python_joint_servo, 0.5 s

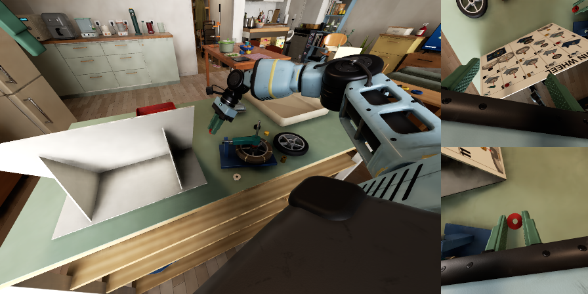R joints -43 131 59 70 139 -63 108, 627 -317 63, 11 53 -84, 98 -22 -1, 25. L joints 157 -1 -102 26 -56 100 -19, 638 63 390, 18 -22 -96, -77 -64 0, 110. Torso joints 345. Base. Camera 202 -49 430, 59 -43 -68, -59 -81 0
right.servo_j([-0.751, 2.287, 1.028, 1.229, 2.428, -1.097, 1.880])
right.gripper.move(0.025)
left.servo_j([2.732, -0.016, -1.788, 0.447, -0.983, 1.750, -0.330])
left.gripper.move(0.110)
torso.move(0.345)
base.move(0.000, 0.000, 0.000)

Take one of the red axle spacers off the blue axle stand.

right.servo_j([-0.849, 2.319, 1.022, 1.191, 2.438, -1.003, 1.844])
right.gripper.move(0.000)
left.servo_j([2.731, -0.018, -1.788, 0.441, -0.983, 1.751, -0.333])
